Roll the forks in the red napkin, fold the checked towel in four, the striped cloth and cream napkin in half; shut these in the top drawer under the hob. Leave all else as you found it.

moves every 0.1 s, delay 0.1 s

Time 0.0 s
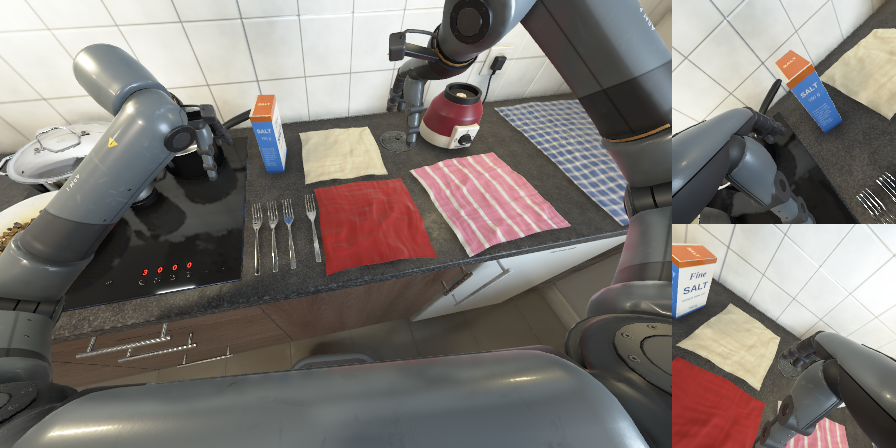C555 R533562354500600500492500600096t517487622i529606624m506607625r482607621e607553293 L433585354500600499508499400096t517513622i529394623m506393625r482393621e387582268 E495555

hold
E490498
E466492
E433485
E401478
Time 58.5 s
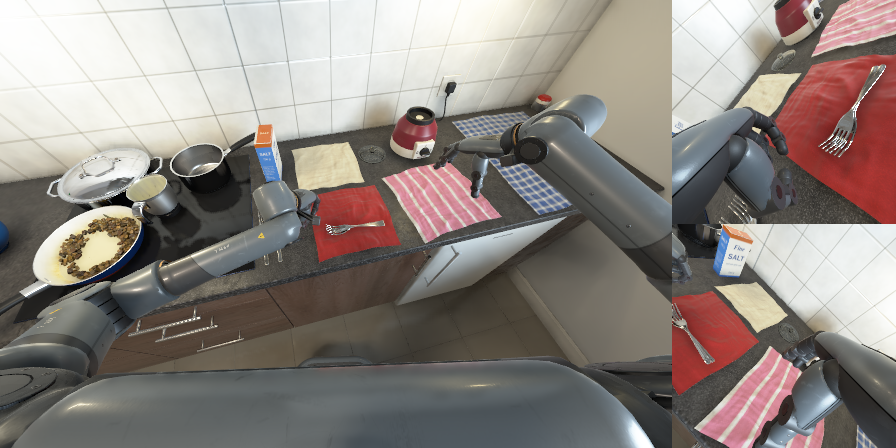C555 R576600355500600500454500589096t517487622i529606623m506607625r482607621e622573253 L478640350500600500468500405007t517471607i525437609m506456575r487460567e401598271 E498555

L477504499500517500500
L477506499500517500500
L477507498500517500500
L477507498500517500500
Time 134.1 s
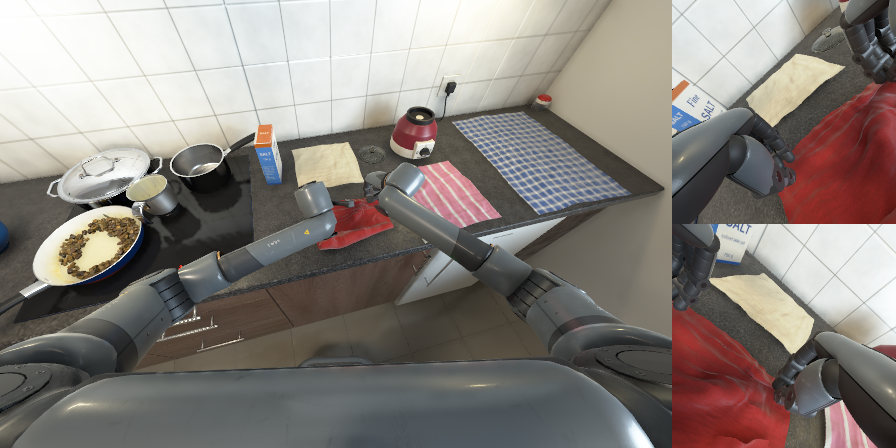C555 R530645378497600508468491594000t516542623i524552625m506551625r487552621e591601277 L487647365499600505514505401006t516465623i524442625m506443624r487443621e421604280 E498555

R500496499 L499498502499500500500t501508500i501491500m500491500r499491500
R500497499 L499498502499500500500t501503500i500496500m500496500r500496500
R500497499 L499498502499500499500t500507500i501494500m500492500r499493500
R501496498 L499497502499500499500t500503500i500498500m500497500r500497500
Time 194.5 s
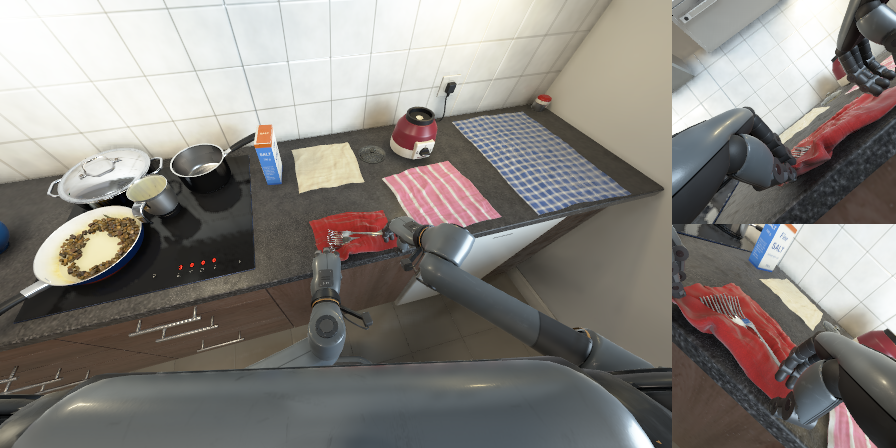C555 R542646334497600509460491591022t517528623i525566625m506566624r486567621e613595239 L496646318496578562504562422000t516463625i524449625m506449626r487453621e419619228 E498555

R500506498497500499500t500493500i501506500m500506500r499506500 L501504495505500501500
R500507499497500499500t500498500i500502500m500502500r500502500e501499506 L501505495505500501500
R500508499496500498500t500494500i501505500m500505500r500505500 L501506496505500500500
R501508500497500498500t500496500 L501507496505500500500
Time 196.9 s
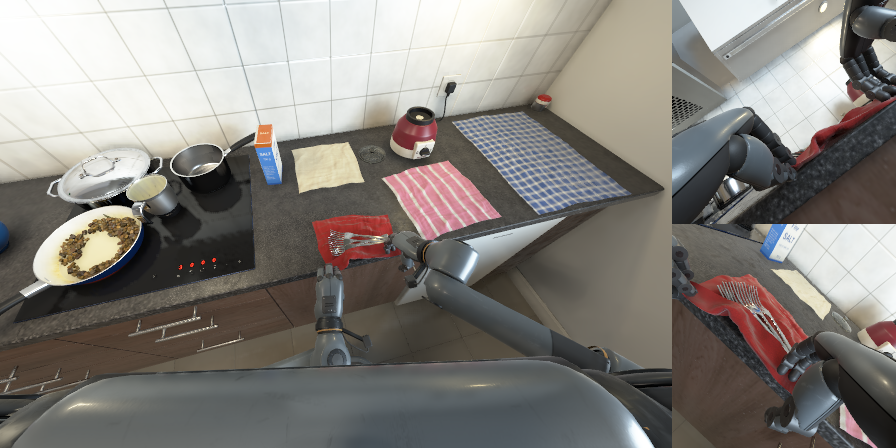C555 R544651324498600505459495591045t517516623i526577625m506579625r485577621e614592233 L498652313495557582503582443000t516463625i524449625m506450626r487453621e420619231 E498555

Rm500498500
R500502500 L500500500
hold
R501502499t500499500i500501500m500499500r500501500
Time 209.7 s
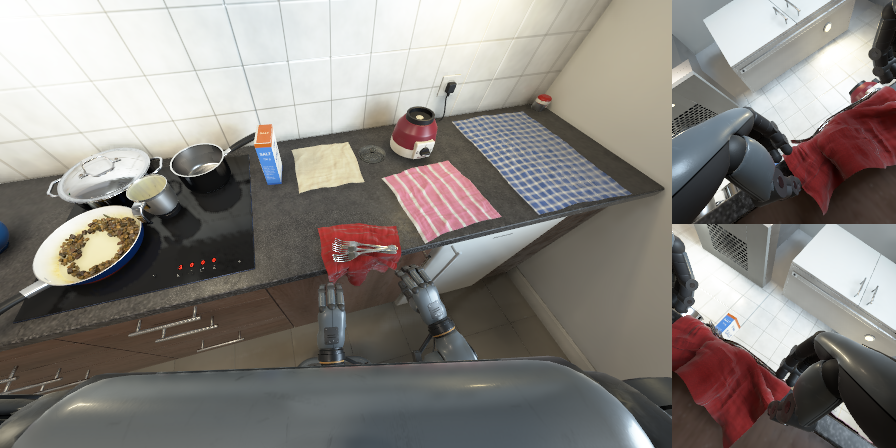C555 R548659311465546581481411542030t516524623i526570625m506570625r485571621e571607193 L499660299494547588502589453029t517476624i526430625m506430625r485430621e424621228 E498555

hold
hold
hold
hold
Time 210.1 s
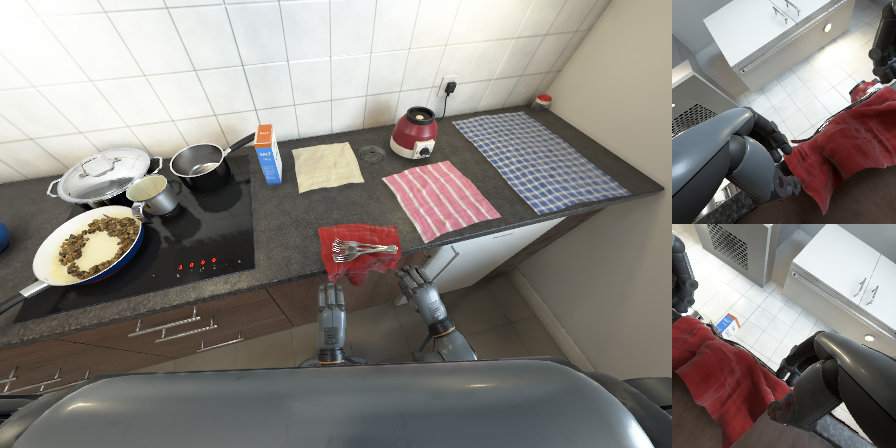C555 R548659311465546581481411542030t516524623i526570625m506570625r485571621e571607193 L499660299494547588502588453029t517476624i526430625m506430625r485430621e424621228 E498555

R500487501495500498500t500501500i500499500r500498500 L500488500494500499500t500499500i500501500m500501500r500501500
R499475502490500496500t500502500i500498500m500498500 L500476501489500499500t500498500i500502500m500502500r500502500
R499471502488500495500t501506499i500497499r500497500 L500472502488500499500t500494499m500501500
R499473502488500494500t500502500i500498500m500498500 L500474503488500499500t500497500i500502500m500502500
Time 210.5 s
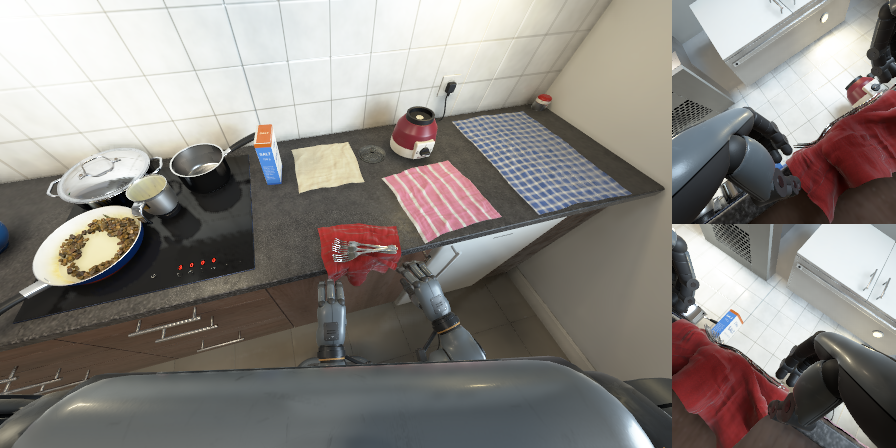C555 R548652311467556576478417551027t517525623i525569625m506569625r485569621e572604189 L499653300495556583503583444027t517475624i525431625m506432625r485431621e421619226 E498555

R499476504489500495500t501505499i500497499r500498500 L500476504488500499500t500495499i500503500r500502500
R499479505489500495500t501512497i499493499m500496499r500497500 L500479505488500499500t501490497i500506498m500503499r500503500
R499483506489501495500t500499500i500500501m500499500r500498500 L500483506488500499500t500499500i500501500m500501500e499498495
R498487506489501495500t500506499i500497500m500497499r500497500 L499487507488500500500t500494498i500504499m500502499r500503500
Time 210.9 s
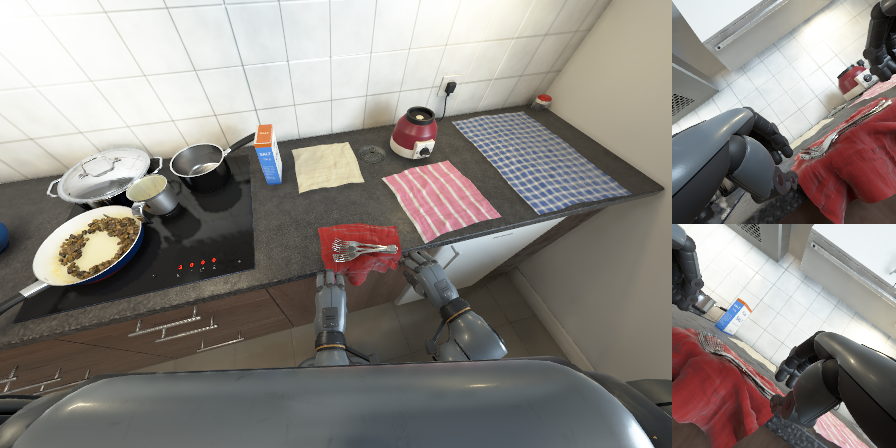C555 R548643313472571565471429565014t518534622i525563624m506566624r486566621e580597185 L499644301496571571504571429015t518467622i525436624m506434624r486434621e418618221 E498555

R497491510488500495500t499495502i500501501m500499501 L498490512487500500500t499504502i500499501m500501501r500501500
R497494514487499494500t500500501i500498499m500499500r500496500 L497492517486500499500t500499500i500501500m500501500r500504500
R497495520487500494500t501510497i499492498m500496499 L497493524486500499500t501489497i500506498m500504499
R496495525487500494500t500502500i500496500m500496500r500496500 L496493531486500499500t500498500i500503500m500504500r500504500
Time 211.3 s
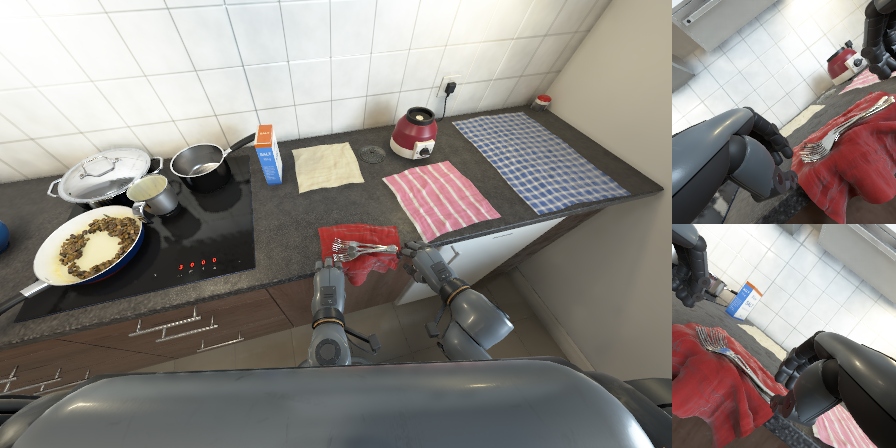C555 R546639319479585548466447578012t517534623i525561624m506564624r486562621e597595197 L498640308497585552505552415011t517465622i525438624m506436624r486438621e421619220 E498555

R494496529487500494500t500500501m500496500 L494493536486499499500i500502501m500504501r500503500
R494497530486500494500t499497502i500499501m500496501r500496500 L493494539486499499500t499503503m500503501r500504500e520509525
R494497530486500494500t500501501m500496500 L494496539485500499500t500500501i500503500m500504500e520508531
R495497529487500494500t500505498i500497499m500498499r500495500 L494497538485500499500t501494499i500505499m500503499r500505500e520505534
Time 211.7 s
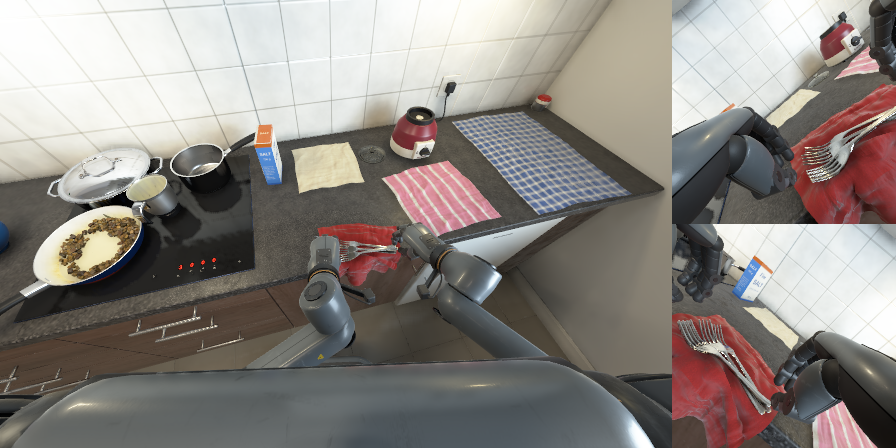C555 R544638329486594532462465586008t517535623i525559624m506559625r486558621e609594216 L495638322498594535506535407008t517465624i525440625m506440625r486441621e428621227 E498555

R495498526487500494500t500501500i500499500m500498500r500499500 L494497534486500499500t502482493i499511496m500507497r500505500e514502539
R495499523487500494500t500503500i500497500m500496500r500495500 L495498530486500499500t500497500i500503500m500504500r500503500e506498543
R496501519490499495500t500501501 L497501527489500499500i500501501m500503501r500504500e499495540
R496504516493499497500t500503500i500496500m500495500 L497504524493500499500t499503502m500502501e495493534
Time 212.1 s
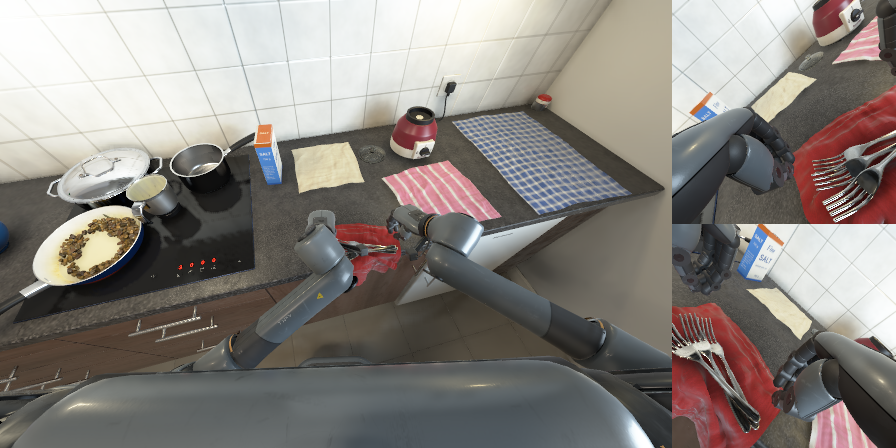C555 R543638340495599513460486591002t517538623i524556624m506556624r487554621e615592242 L493638336499599514506514401000t517458622i524445624m506446624r487446621e433622243 E498555

R496509513494500498500t500503500i500496500m500496500r500498500 L497508521494500500500t500499501i500503500m500503500e498495524
R496512512495500498500t500503500m500499500 L497511520494500500500t501495498i500503499m500502499e503496518
R497513509495500497500t501513495i499493497m500497498 L498513516494500499500t502482493i499510496m500505498e504497513
R498513507495500498500t503526488i499486493m500493496 L499514511495500499500t504470485i499517492m500509496e498496512
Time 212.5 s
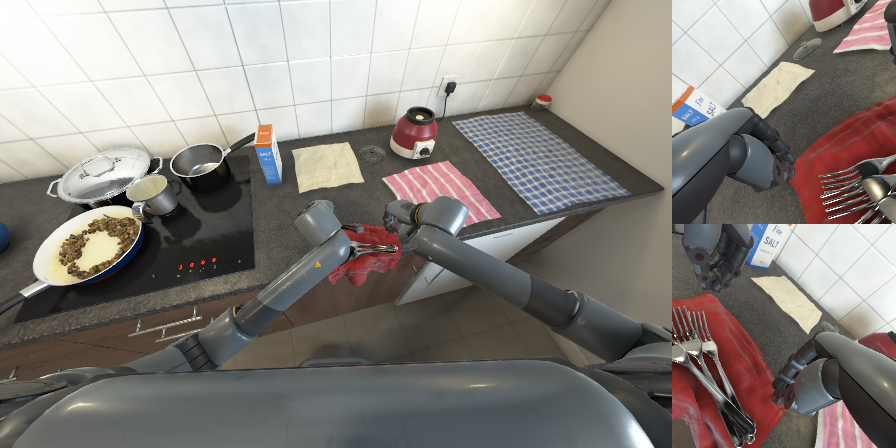C555 R542642345499600504460496591000t517540623i524553625m506552624r487551621e613592253 L492642345499600504506504400000t517458623i524447624m506448624r487449621e433620255 E498555

R498511504497500499500t504528486i499484492m500491496 L499513505497500500500t503477489i499514494m500507497e496497507
R499510500t503519492i499488495m500494498 L499511501t503487494i499509496m500504498e497499501
R500509499t502510496i499493498m500497499 L500511499t502496498i500504499m500502499
R500509499t501502499i500498499m500499500 L500511499t500503500i500500501m500499500
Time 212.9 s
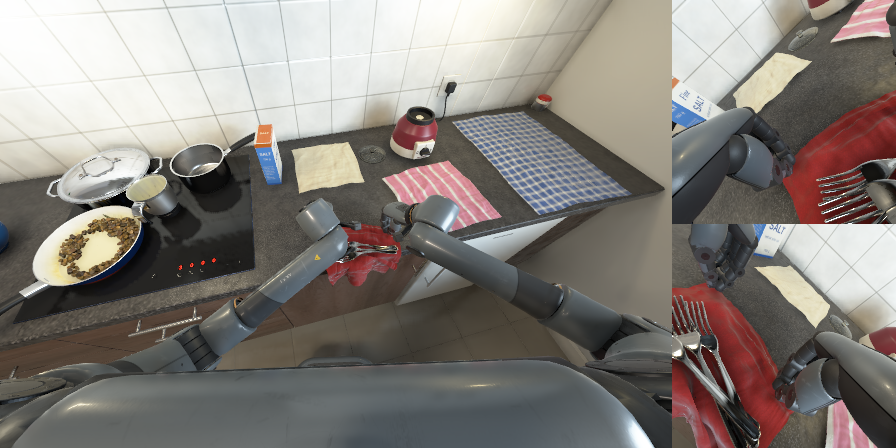C555 R541648346500600500460500592000t516545622i524552624m506551624r487551621e610594256 L492648347500600500506500400000t516455622i524447624m506449624r487449621e433619258 E498555

R500509500t501498500i500499500m500501500 L500511499t500502500i500500501
R500509500t500499500i500500499 L500510500i500500499
Ri500499500r500496500 L500506501i500501499
R500502499t502513495i499493497m500496498 L500502500t500499500r500504500
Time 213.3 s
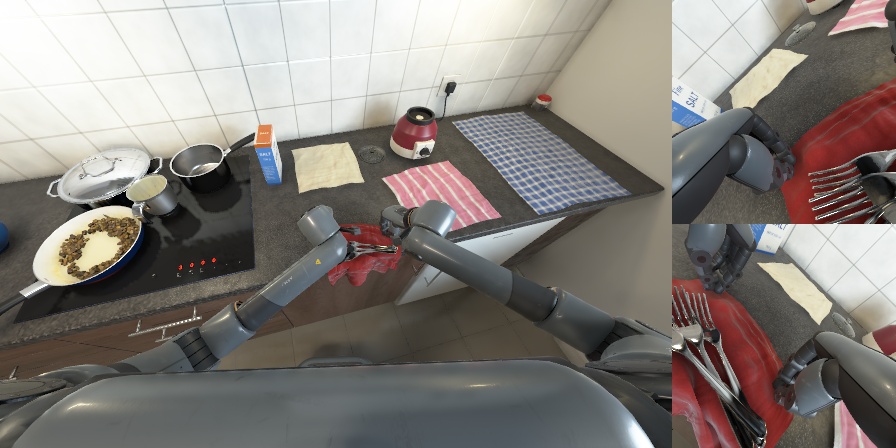C555 R541651346500600500460500592000t516542622i524553624m506551624r487551621e609596256 L492652347500600500506500400000t516458622i524447624m506448624r487449621e433619257 E498555

Rt504526488i499485494m500492497 Lt502487495i499507497m500504498
Rt505531483i499481491m500490495 Lt504475488i499515493m500508496
Lt505470483i499518491m500510495r500501500
Lt506471484i499518491
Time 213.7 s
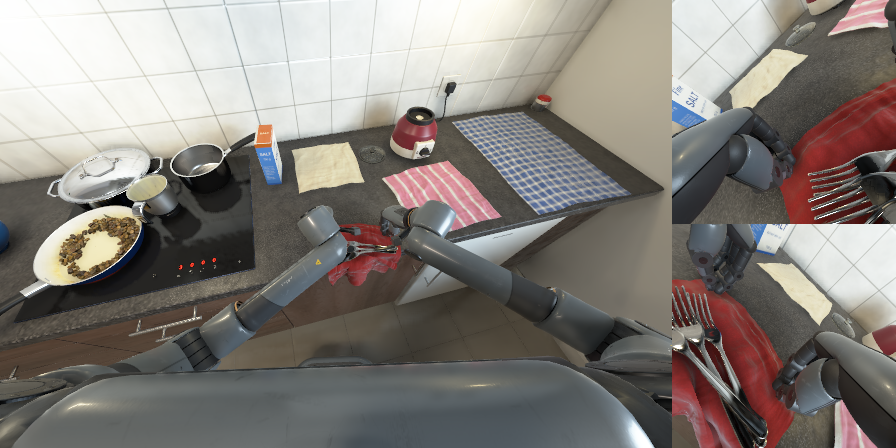C555 R541651347500600501460499592000t515546621i524552624m506551624r487547621e609596256 L492652347500600500506500400000t516454621i524447624m506449624r487453621e433619257 E498555

Rt506527485 Lt506473485
R498502504t506527485 L497501503
R496502511500499500500 L495501507500499500500
R494502515500498500500 L493501509500498500500
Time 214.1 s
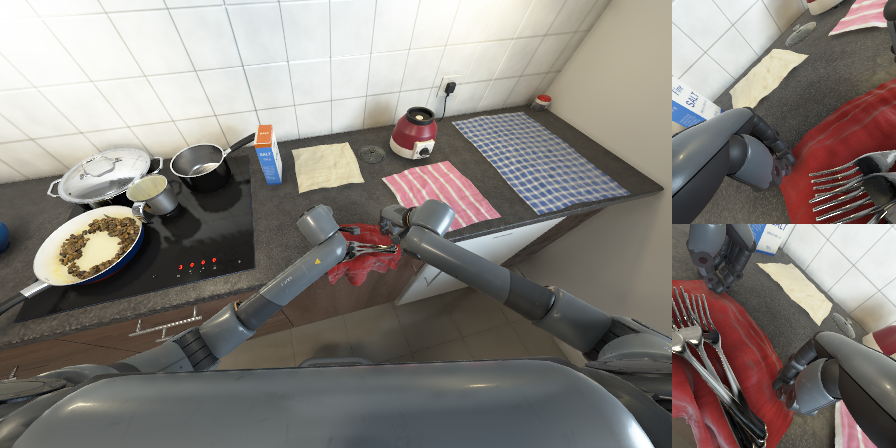C555 R540651348500600501459499591000t515546621i524552624m506551624r487547621e609596257 L491652348500600500506500400000t516453621i524447624m506449624r487452621e432619258 E498555

R493502515 L493501510500498500500
R493502515499498500500 L494501509
R494502515 L494501509500498500500
R494502515500498500500 L493501509
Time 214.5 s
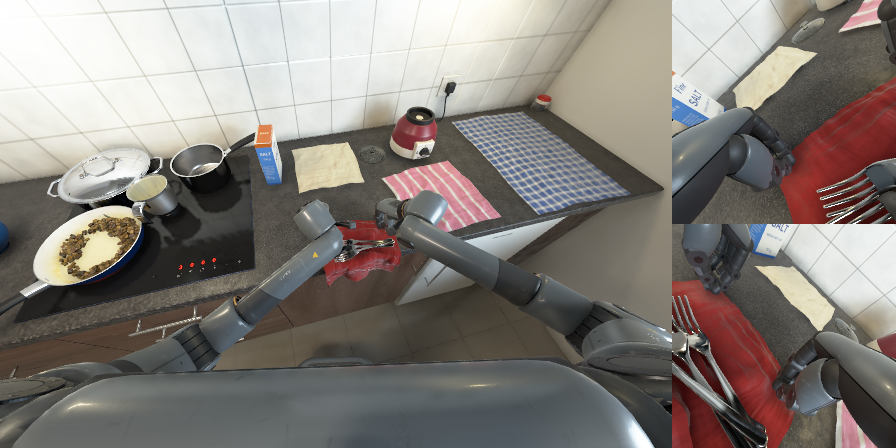C555 R538651354500600500457500590000t515546621i524552624m506551624r487547621e606597262 L489652351500600500509500400000t516453621i524447624m506449624r487452621e432619259 E498555

R493502515 L494501509500498500500
R493502515500499499500 L494501510
R494502515500498499500 L493501510500499500500
R494502515500498500500 L493501509500498500500
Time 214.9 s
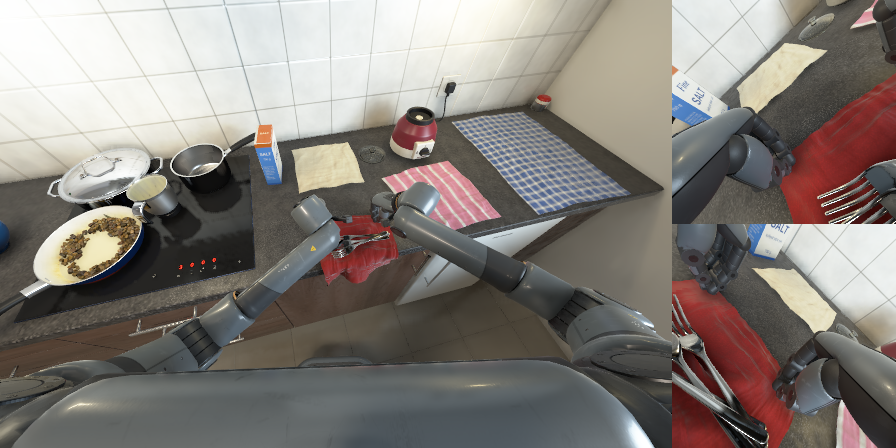C555 R535651361500600501455500589000t515546621i524551624m506551624r487547621e602597268 L486652355500600501511501401000t516453621i524447624m506449624r487452621e433618261 E498555

R494502515 L493501509
R493502515500498500500 L494501509500498500500
R493503514 L494501509
R496502510500499500500 L496501506500499500500
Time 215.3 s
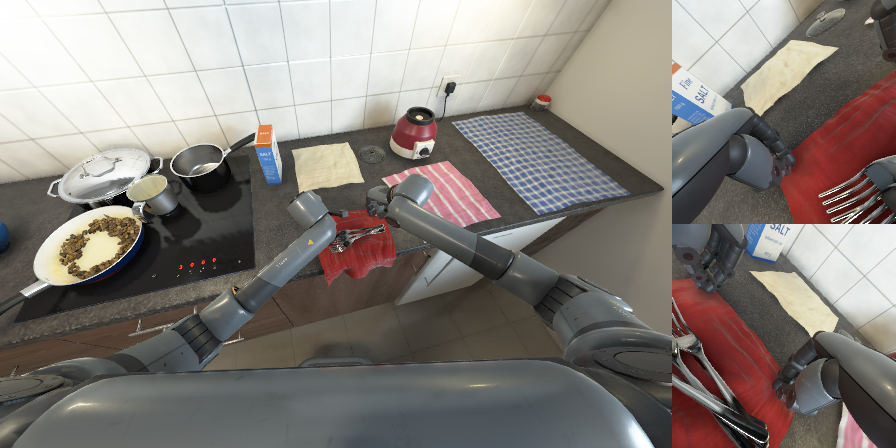C555 R532651368500600501452499588000t515546621i524551624m506551624r487547621e598597275 L483652359500600501514501401000t516453621i524447624m506449624r487452621e433617264 E498555

L498501503
R500502501
hold
hold
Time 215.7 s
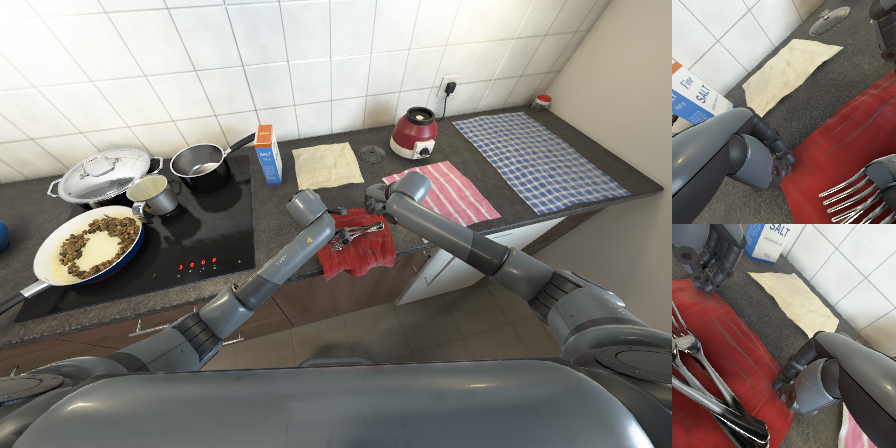C555 R531651369500600501452499588000t515546621i524551624m506551624r487547621e597597276 L483652360500600501515501401000t516453621i524447624m506449624r487452621e433617264 E498555

hold
hold
hold
hold
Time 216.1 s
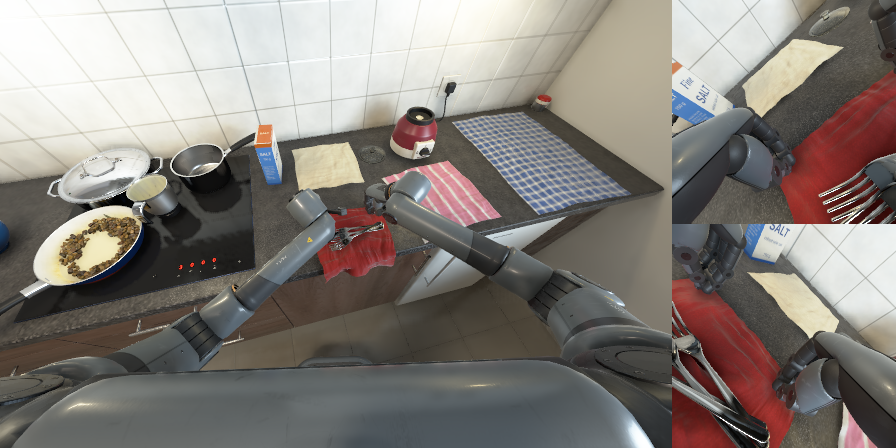C555 R531651369500600501452499588000t515546621i524551624m506551624r487547621e597597276 L483652360500600501515501401000t516453621i524447624m506449624r487452621e433617264 E498555

hold
hold
hold
hold
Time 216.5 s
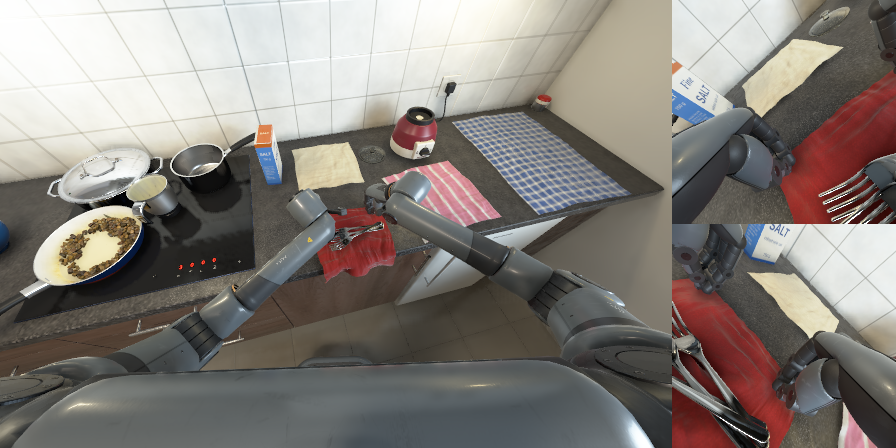C555 R531651369500600501452499588000t515546621i524551624m506551624r487547621e597597276 L483652360500600501515501401000t516453621i524447624m506449624r487452621e433617264 E498555

hold
hold
R495503506 L495501506
R490503511 L490501511
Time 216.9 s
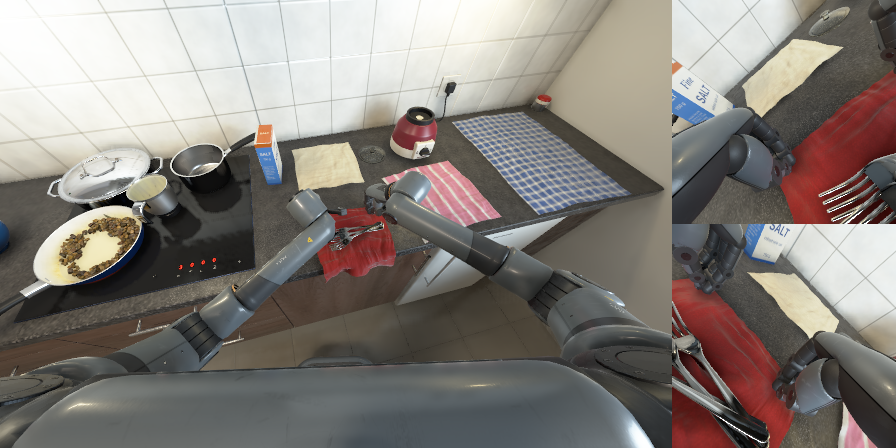C555 R531651369500600501452499588000t515546621i524551624m506551624r487547621e597597276 L482652360500600501514501401000t516453621i524447624m506449624r487452621e433617264 E498555

R489503513 L489501512
R490502512 L489501511
R492502509 L491501509
R494502507 L493501507
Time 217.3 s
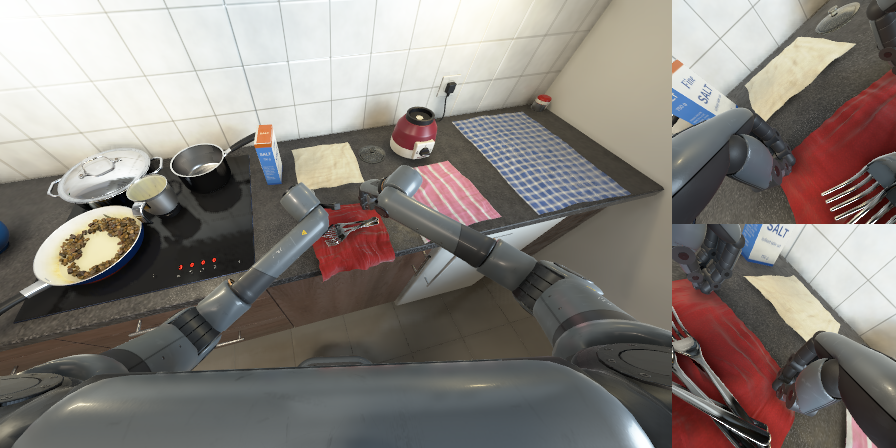C555 R527651374500600501452499588000t515547621i524551624m506551624r487547621e593598280 L478652365500600501515500401000t516453621i524447624m506449624r487452621e432616266 E498555

R496502506 L495501505
R497501504 L496500504
R499498503 L497497502
R500493501e503495503 L498492501
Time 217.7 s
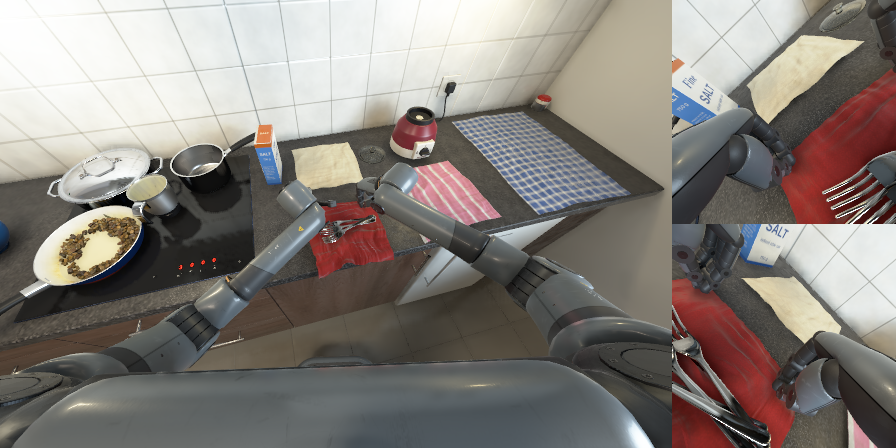C555 R525651376500600501452500588000t515547621i524552624m506551624r487547621e590597282 L476652366500600500515500401000t516453621i524447624m506449624r487452621e431615267 E498555

R501487501 L499486500
R503483500500499500500t506527485 L500482499
R506482499500495500500 L501481496500498500500e499498504
R512481499500492500500 L501481494500495500500t505476487i499517492m500509495r500496500
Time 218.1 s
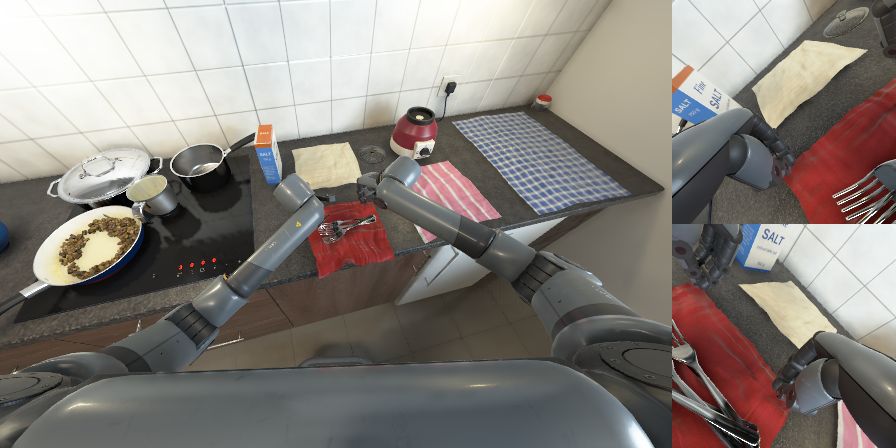C555 R526645376500600501451500587000t515547621i524552624m506551624r487547621e592595283 L475646366500600501515501401000t516453621i524447624m506449624r487452621e430615267 E498555

R520480497500490500500t506524487i499483491m500491495r500504500 L502481491499495500500t504484492i499512495m500506497
R528480496499489500500t504517491i499488494m500494497 L504480487499495500500t502491496i499507498m500503499
R536479495499489500500t503509495i499493497m500496498 L506478483500494500500t501499499i500503499m500501500
R537478494500490500500t501502499i500497499m500499500 L507478482500495500500t500505501i500500501m500499501
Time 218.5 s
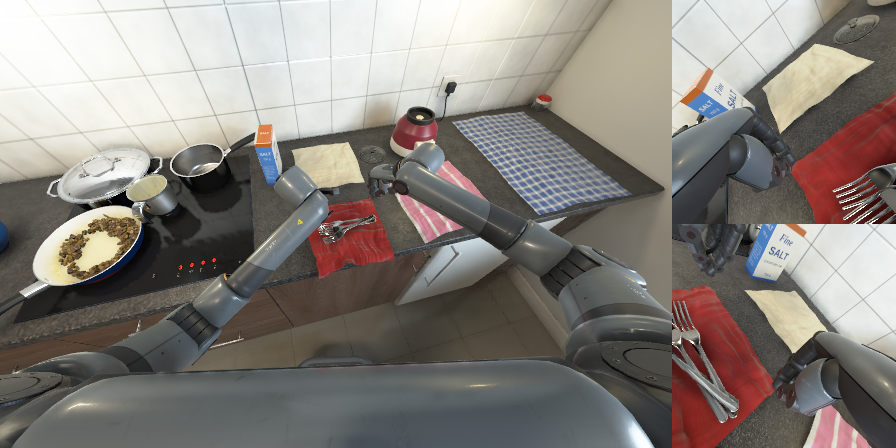C555 R536636374500600501438500578000t515547621i524553624m506551624r487551621e600588282 L477637361500600500523500403000t516454621i524446625m506448624r487449621e431615267 E498555

R523486496500494500500t500496501i500501501m500501501 L504486489500497501500i500499500
R507495499t500497500
hold
hold
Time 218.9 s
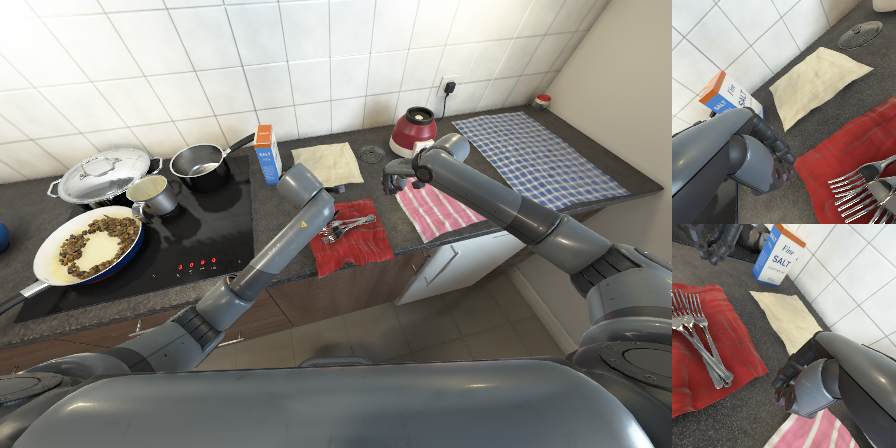C555 R544631373500600501432500573000t516542621i524554625m506552625r487551621e607582279 L478633358500600500527501404000t516458622i524445625m506447625r487449621e433616267 E498555

Lt500495498i500504499m500502499
Ri500499499 Lt502482492i499512495m500506497
R501500499 L501499498t502478490i499514494m500507496
Lt501487495i499508497m500504498
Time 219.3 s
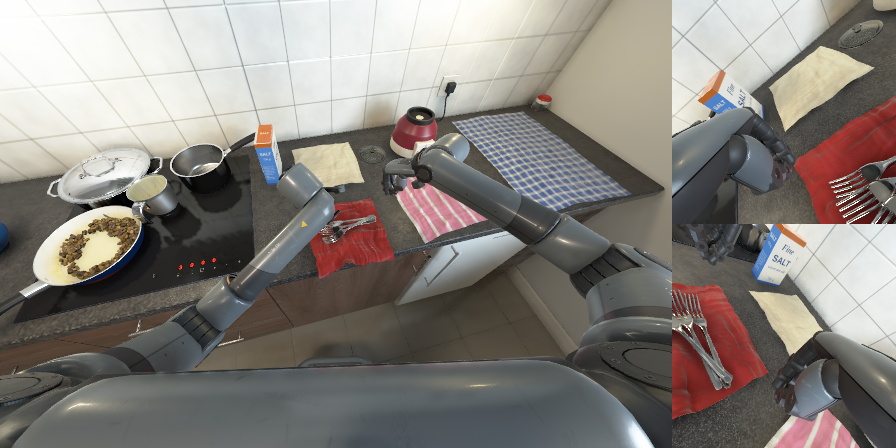C555 R544631373500600501432500574000t516542621i524553625m506552625r487551621e607582280 L478633358500600500527500404000t515455620i524447624m506448625r487449621e433616267 E498555

Ri500499500m500499500 Lt501497499i500503499m500502499
Rt500501501 Lt500505501i500499500m500499500
Li500499500
Rm500499499
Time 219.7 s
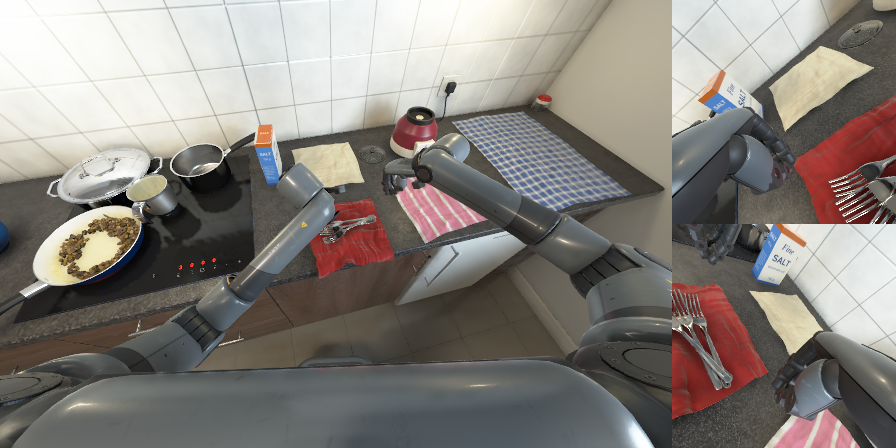C555 R544631373500600501432500574000t516542622i524553625m506552625r487551621e607582279 L478633357500600500527500404000t515456621i524446624m506447625r487449621e433616266 E498555

Ri500498499 Lt499503501i500497501m500501500
Lt499511503i501485504m500506494r500504497
L500500500t498532504i503469503m500513476r501514483
Rt500502500 Lt499542502i504463500m500510460r501516463
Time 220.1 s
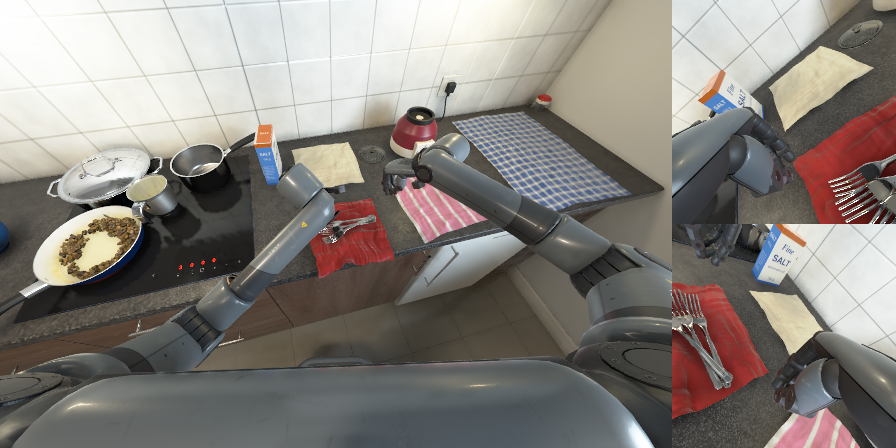C555 R544631373500600501432500574000t516542622i524553625m506552625r487551621e607582279 L478633357500600500527500404004t514464623i525436628m506451621r487451619e433616266 E498555

Lt501542498i503465496m500503463r500507455
Lt502527496i502477495m500498478r499497466
Rm500498499 Lt502515497
Lm500499496
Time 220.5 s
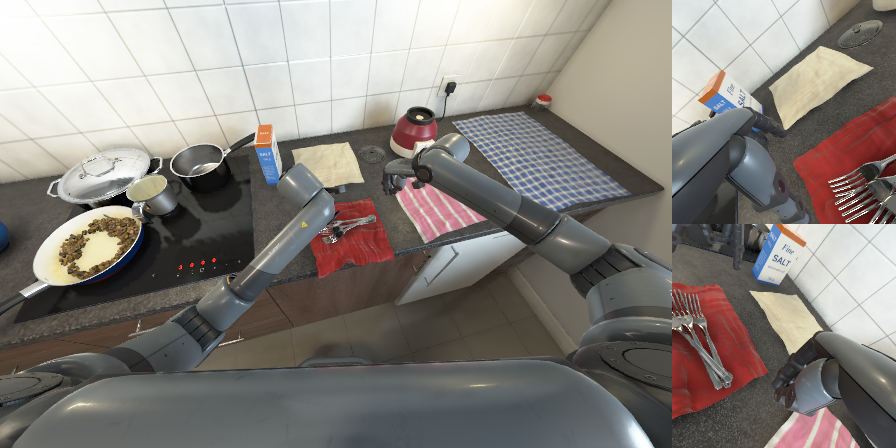C555 R544631373500600501432500574000t516543623i524554625m506552625r487551621e607582279 L478633357500600500527500404066t515509623i529396624m506458579r487461570e433616266 E498555

Ri500497499 Li500499500m500498497r500499498
hold
Lt501500500
Lt501499500m500500499
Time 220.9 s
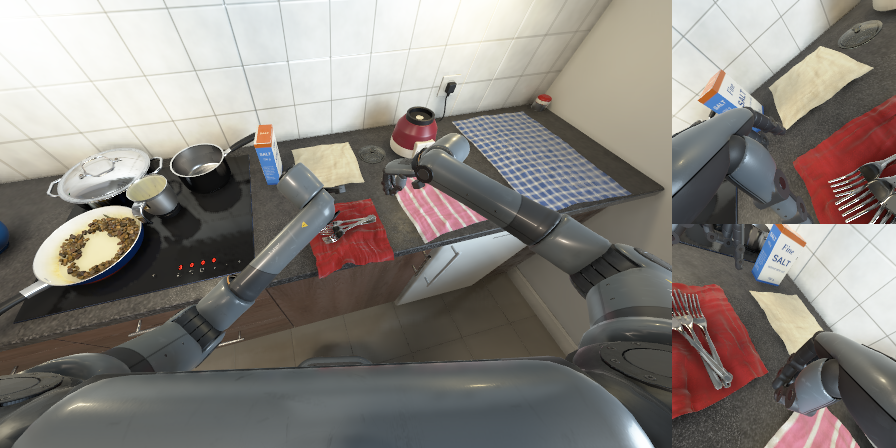C555 R544631373500600501432500574000t516543623i524553625m506552625r487551621e607582279 L478633357500600500527500404072t516514621i529394623m506456576r487460567e433616266 E498555

R500500499 L504501499500499500500t501496502i500501501
R502501496500499501500 L512502497500497500500t501491503i500505502m500501499r500500499e504499504
R504502494 L518502496500496500500t500495502i500501501r500501500e502496509
R505502494501499501500 L519503496500496500500t500498501i500505501r500501500e500494512
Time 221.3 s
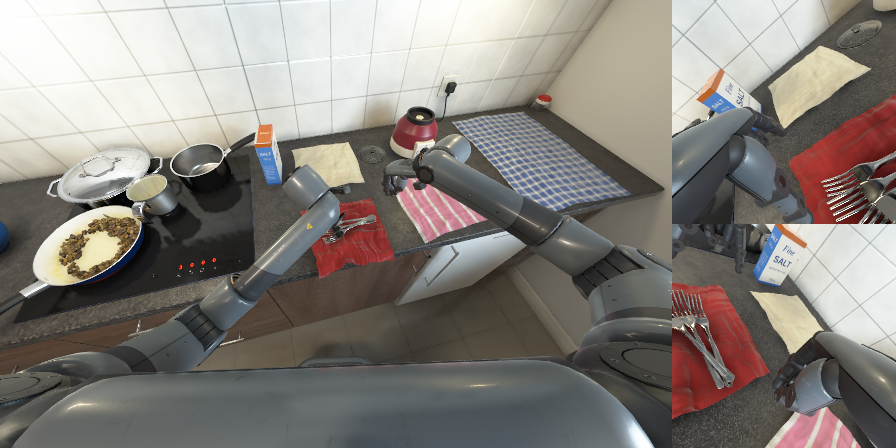C555 R544632372500600501432499573000t516543623i524553625m506552625r487551621e607582279 L482633357500600500529500404064t517508624i529397624m506456575r487460566e434616267 E498555

R504502494 L518504496500496500500t500493502i499512503m500500499r500500499e503495510
R503502494501499501500 L518504497500495499500t500501500i500499500m500500501r500499500e506496509
R503502493 L517504497500495499500t500497500i500499499m500500501e505495510
R504502493500499500500 L516504497500496500500r500500501e503494511
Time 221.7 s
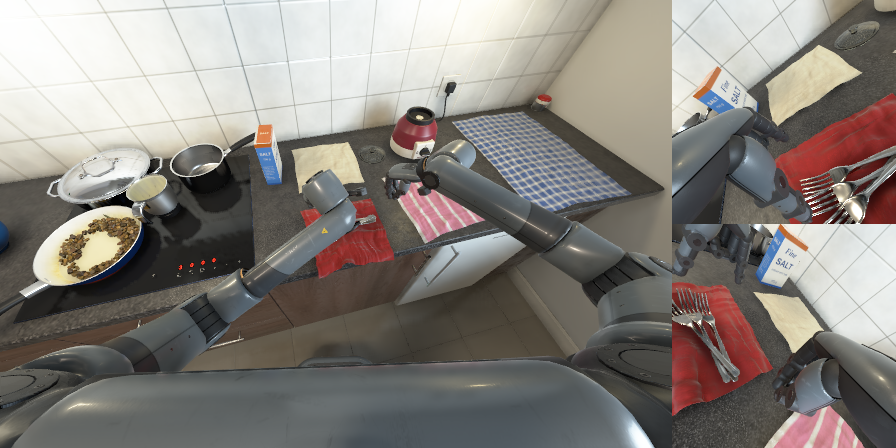C555 R546633369498600502431497572000t516543623i524553625m506552625r487551621e609582276 L490635355500600500536500407058t517505624i528403626m506457575r487460566e435613272 E498555

R504501494500499500500 L514505497500496500500t500497499i500506499e503494511
R503502494501499501500 L513505497500496500500t500497499i500507499e504495509
R503502494501499501500 L512505498500495500500t500494498e507496507
R504501494500499501500 L511505498500495500500i500504497
